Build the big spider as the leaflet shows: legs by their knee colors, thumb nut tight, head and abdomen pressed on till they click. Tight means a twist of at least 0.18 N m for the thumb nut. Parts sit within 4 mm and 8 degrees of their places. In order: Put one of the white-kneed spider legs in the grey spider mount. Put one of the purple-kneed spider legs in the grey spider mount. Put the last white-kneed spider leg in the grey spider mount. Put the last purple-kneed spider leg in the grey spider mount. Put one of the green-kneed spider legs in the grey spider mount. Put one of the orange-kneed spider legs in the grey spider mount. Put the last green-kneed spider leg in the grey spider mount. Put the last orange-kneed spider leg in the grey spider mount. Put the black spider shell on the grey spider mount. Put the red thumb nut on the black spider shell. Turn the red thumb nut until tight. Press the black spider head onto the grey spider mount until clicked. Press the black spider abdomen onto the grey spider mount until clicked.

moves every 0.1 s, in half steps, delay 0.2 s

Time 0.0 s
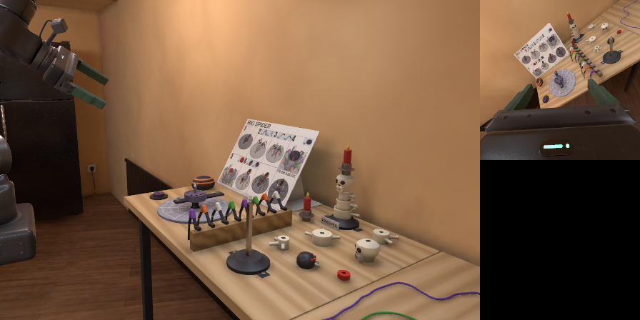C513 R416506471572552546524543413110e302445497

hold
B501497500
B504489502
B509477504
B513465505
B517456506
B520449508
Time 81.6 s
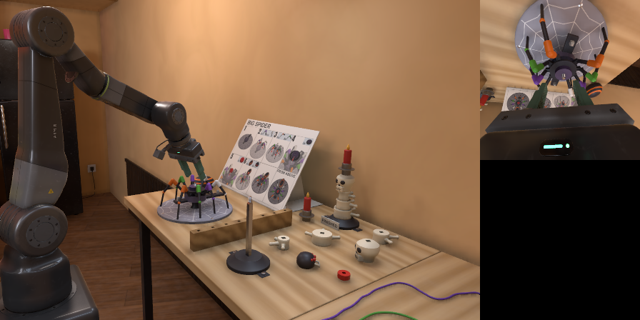C513 R463572530527589538418500558052e388474456

R584492403489504509500
R586504404489504509500
R587512406491504509500
R587516406490504507500
R586520404490504507500
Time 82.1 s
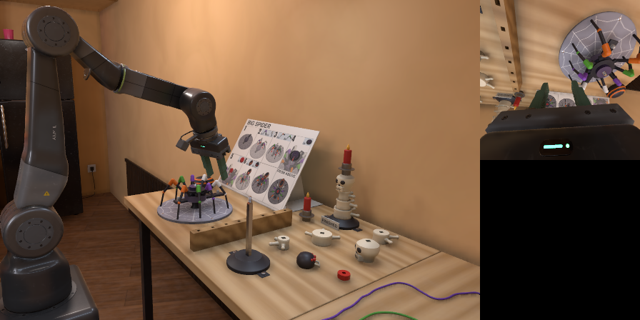C513 R484568506520593530420498560046e394474454

R587522406490504507500
R587524406490504507500
R585526407490504507500
R585528407490504507500
R584528410490504507500
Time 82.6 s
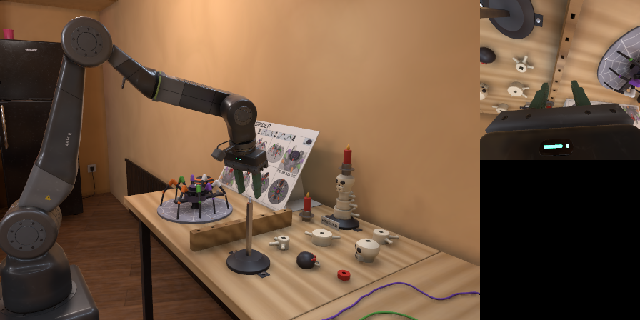C513 R508573481514597521422497563046e413479456

R584528410490504507500
R584530410490504507500
R583532410489504505500
R582534413489504505500
R582534413489504505500
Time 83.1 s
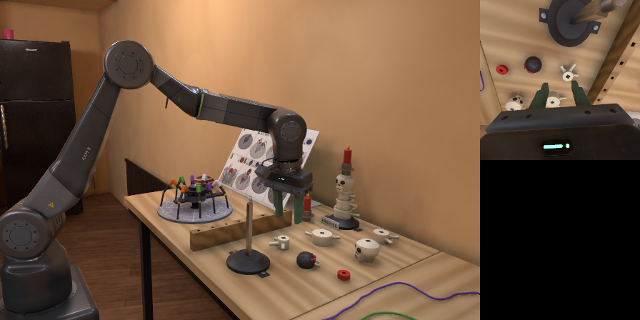C513 R531581457508599512425498566046e437490453

R580536414490504507500
R575538418490504507500
R560534434491504504500
R539526456493502503500
R519514478495502502500
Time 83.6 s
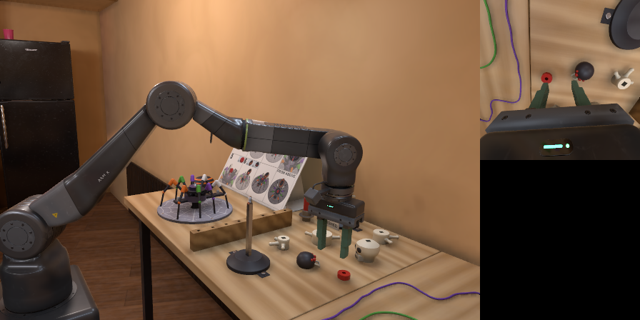C513 R553592434501600503427499568046e461510446

hold
R500498500499500498500
hold
hold
hold
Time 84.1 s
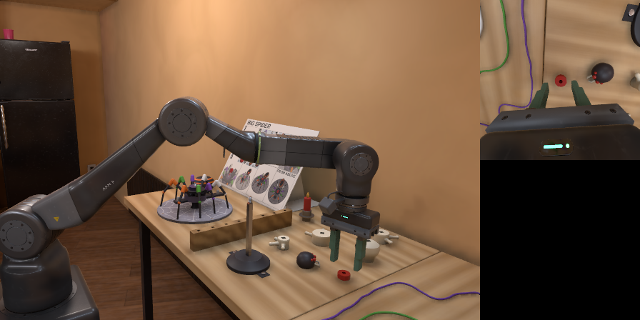C513 R557595430500600500428500569046e467518445

R496498502
R495496504
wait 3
R498514501
R497528499
R496534500
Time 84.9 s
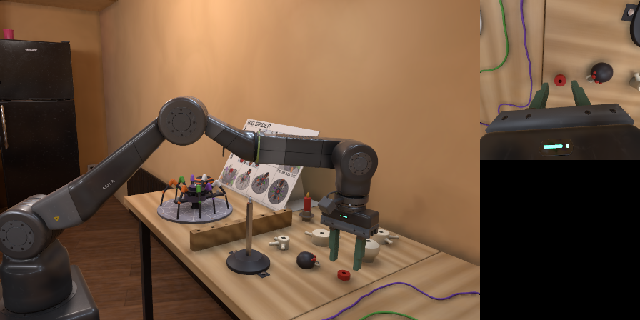C513 R557594431500600500428500569046e467518445

R496530502500500500460
R496520502500500500460
R498506501500500500460
hold
R498498501500500500471
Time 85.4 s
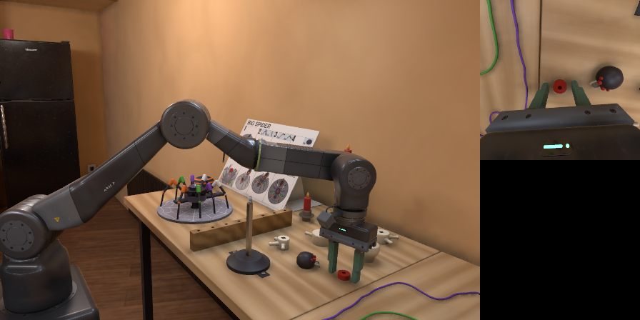C513 R557602431500600500428500569046e468520445

hold
R497494499
R497480499
R494464505499494498500
R475452527499470498500
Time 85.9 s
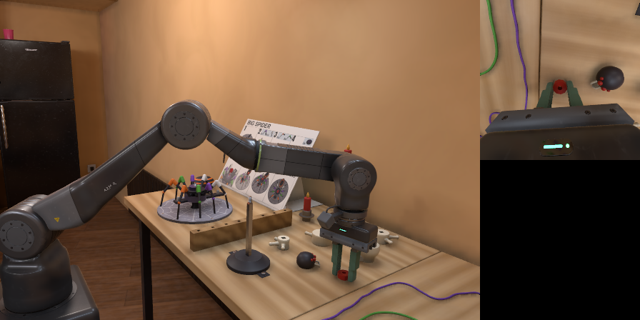C513 R557602430500600500428500569027e468520445

R452448550500442500500
R432450572500428500500
R421456583500426500500
R416460590500426500500
R416464590501428502500
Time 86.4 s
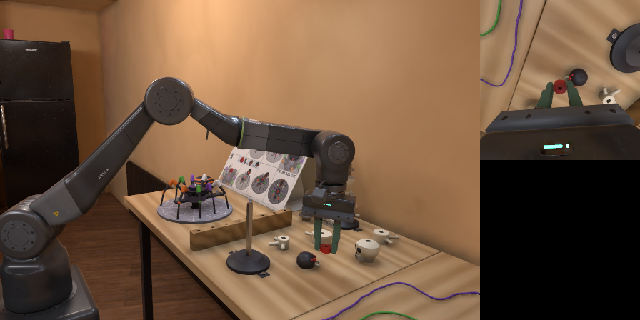C513 R546590442501600500405501533027e459508449

R415466593499430503500
R415466593499432503500
R415468593500432500500
R414470591502434499500
R414470591501434502500
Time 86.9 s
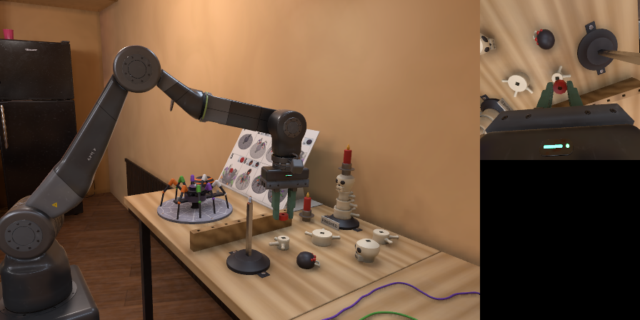C513 R524581467500600499405500468027e439492459

R415472593501432502500
R415476593501432502500
R413476594500432500500
R413478594500432500500
R415480593501432502500
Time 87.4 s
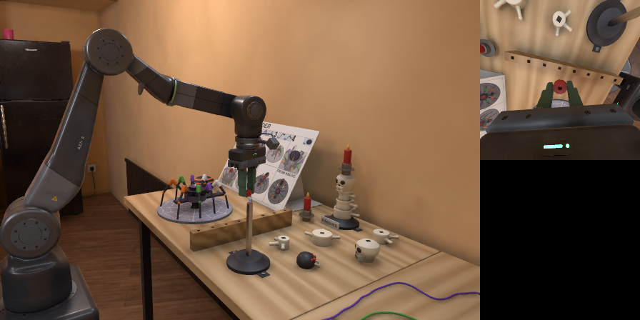C513 R501574492500600500443500418027e420483464

R415482593501430502500
R413484594501430502500
R413490594501428502500
R416496590503424501500
R423512583503422501500
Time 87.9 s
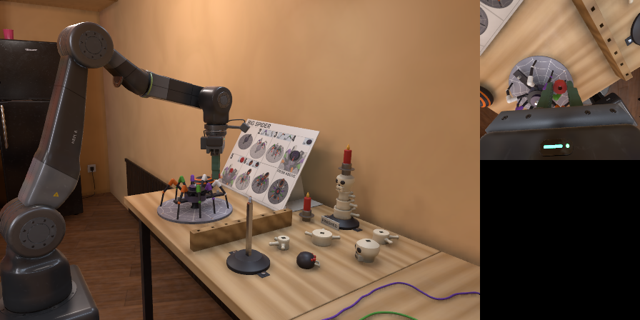C513 R478569517500600499505499400027e406479468

R433526571501426502500
R461536544500452500500
R485534515502478499500
R497522499
hold
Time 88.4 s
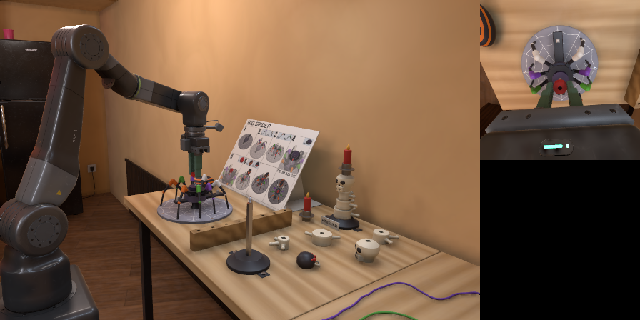C513 R461575534500600499559499419027e401480475

hold
R501498497500500500500
hold
R499500498
R499504498
R499508498
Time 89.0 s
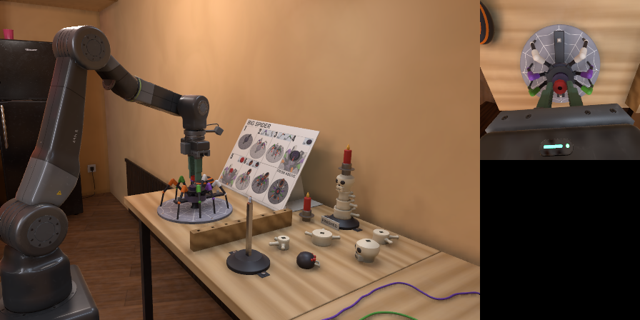C513 R462577534500600500560500420027e401480475

R499512498
R499512498
R499512498
R499514498
R499514498
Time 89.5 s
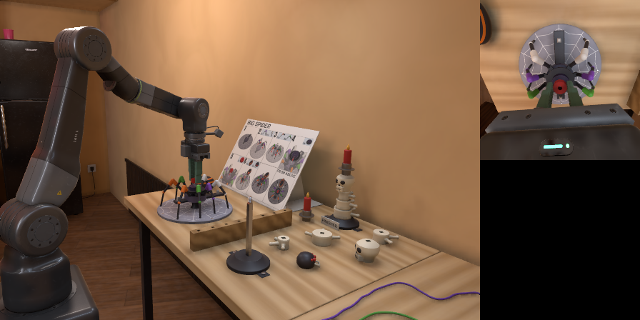C513 R462579534500600500560500420027e402480476

hold
hold
R500502500500516500500
R500502500500538500500
R500502500500570500500
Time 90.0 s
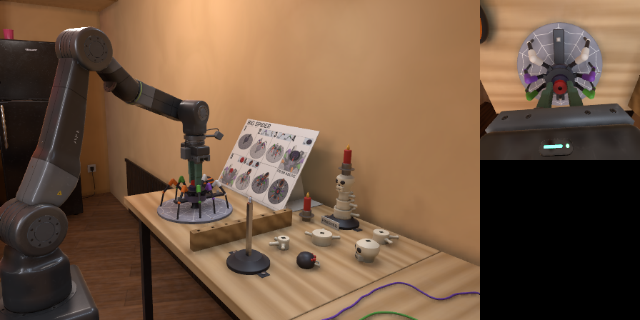C513 R462581534500600500560500420027e402481477

R500502500500598500500
R500502500500610500500
R500502500500614500500
R500502500500614500500
R501502502500614500500
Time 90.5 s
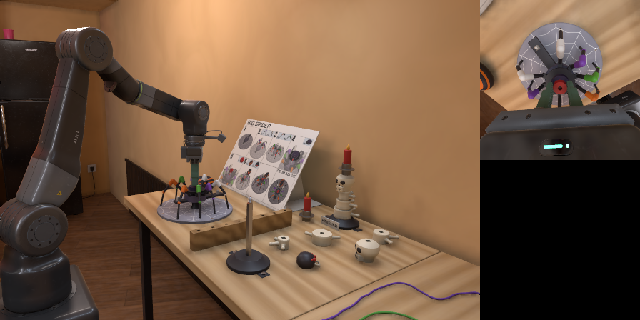C513 R462581534500600500497500400027e402481477

R501502502499614498500
R501502502499614498500
R501502502502614499500
R501502502502614499500
R501500502502616499500
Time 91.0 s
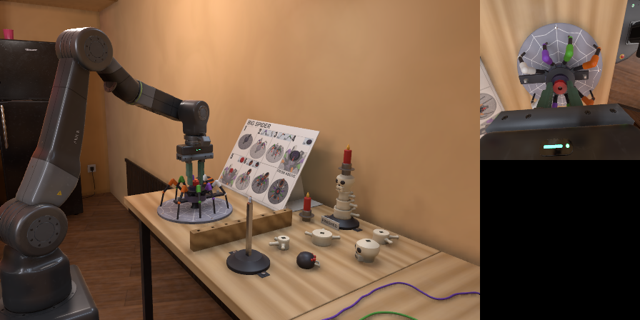C513 R462581534500600499412500452027e402481477

R501500502500616500500
R501500502500614500500
R501500502501614497500
R501500502501614497500
R503500501502614499500
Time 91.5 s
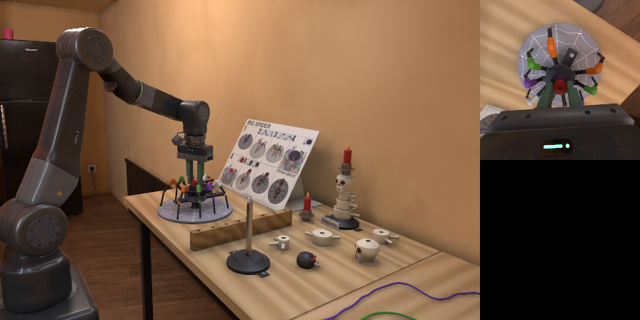C513 R462581534499600499415500553027e402481477

R503500501502614499500
R503500501499614498500
R503500501502614499500
R503500501501614497500
R503500501501614497500
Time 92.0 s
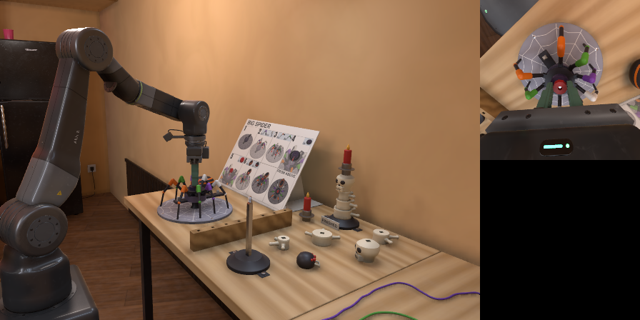C513 R462581534500600499503501600027e402481477

R503500501502614499500
R502500499502616499500
R502500499501616497500
R500500500499614498500
R500500500500608500500
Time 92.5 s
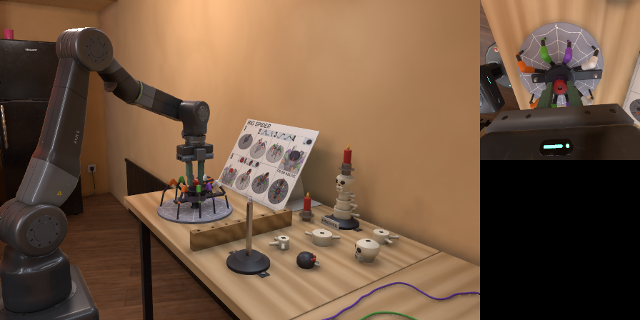C513 R462581534500600500588500547027e402481477

R500500500502584499500
R500500500501554497500
R500500500500526500500
R500500500500508500500
hold
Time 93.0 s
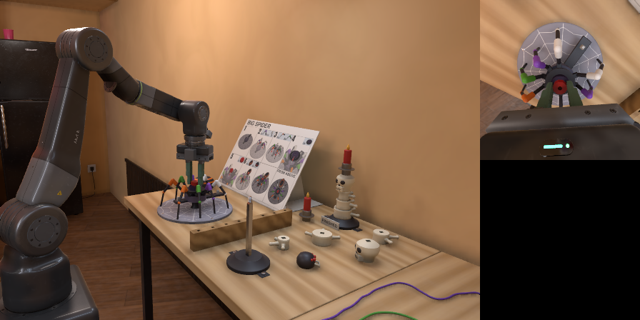C513 R462581534500600500594500467027e402481477

hold
R500500500500500500515
R500500500500500500510
hold
hold
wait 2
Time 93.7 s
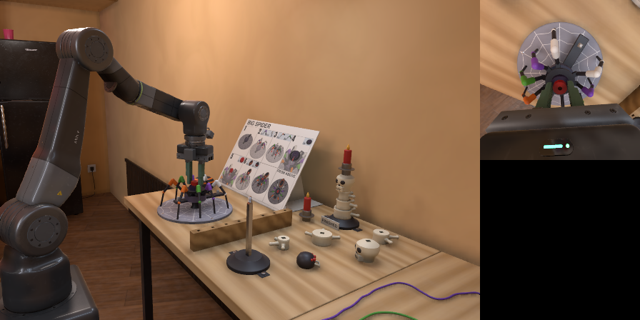C513 R462581534500600500593500463037e402481477

R499498498502490499500
R499498498502476499500
R499498498500450500500
R499498498500420500500
R499498498500402500500
R499498498500396500500
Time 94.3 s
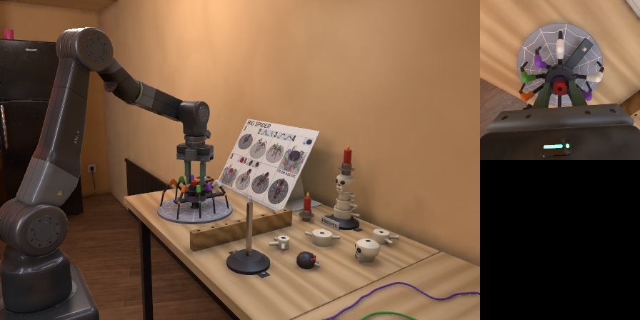C513 R462581534500600500598500482037e402481477

R499498498500396500500
R499498498500396500500
R499498498500394500500
R499500498500394500500
R499500498500396500500
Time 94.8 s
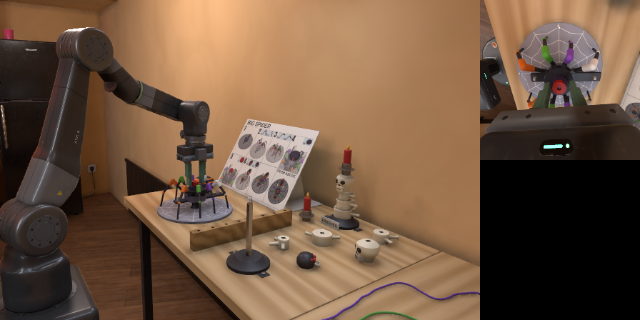C513 R462581534500600500572500569037e402481477

R499498498500396500500
R499498498500394500500
R499498498500394500500
R499498498500396500500
R499498498500396500500
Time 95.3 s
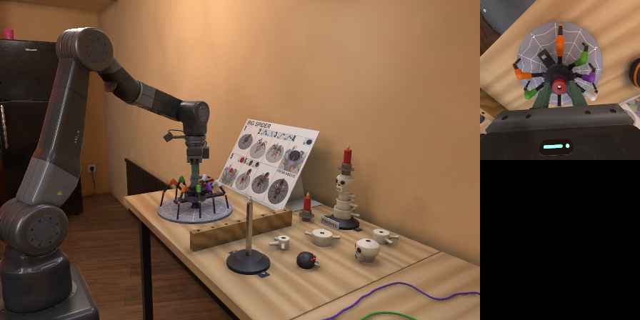C513 R462581534500600500483500599037e402481477

R499500498500394500500
R497500499500394500500
R497498499500396500500
R499498498500396500500
R499498498500394500500
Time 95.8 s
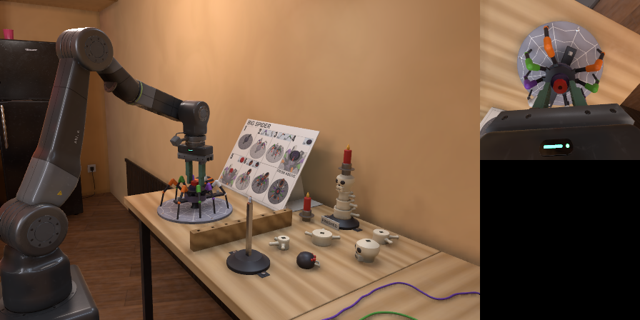C513 R462581534500600500409500541037e402481477

R499500498500394500500
R499498498500396500500
R499498498500396500500
R499498498500396500500
R499500498500394500500
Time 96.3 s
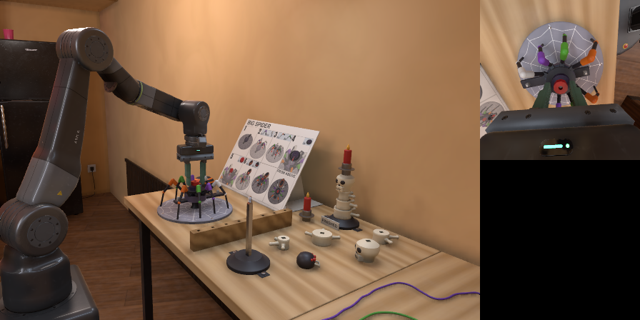C513 R462581534500600500415500448037e402481477

R499500498500394500500
R499498498500396500500
R499498498500396500500
R499498498500394500500
R499500498502410499500
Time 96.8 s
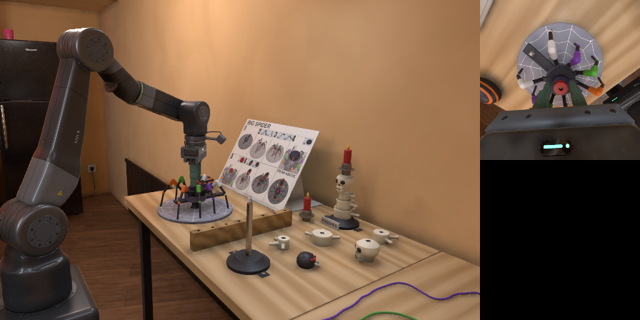C513 R462581534500600500496500400037e402481477

R499500498502436499500
R499498498500462500500
hold
hold
hold
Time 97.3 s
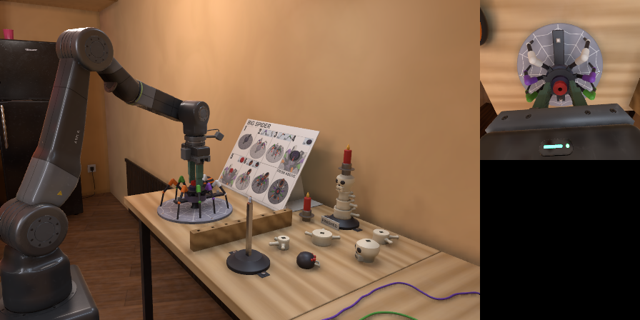C513 R462581534500600500561500421037e402481477

R497498499500500500463
hold
R499498498
hold
hold
hold
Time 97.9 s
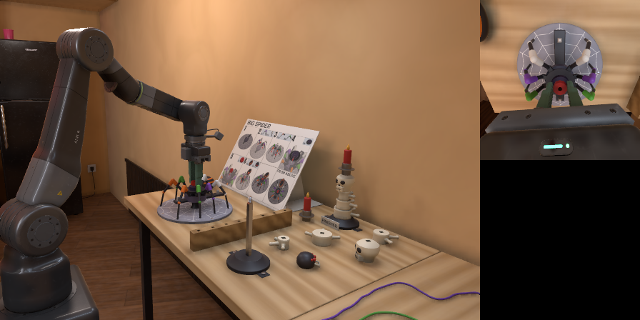C513 R462581534500600499562500422027e402481477

R499500498502508499500
R499500498502524499500
R497500499500550500500
R497500499500580500500
R497500499500598500500
R497500499500606500500
R498500501502606499500
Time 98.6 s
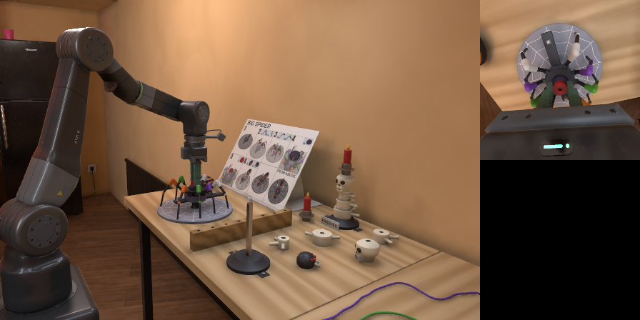C513 R462581534500600500531500405027e402481477

R498500501500606500500
R498500501500606500500
R499500503502606499500
R499500503502606499500
R499500503502606499500
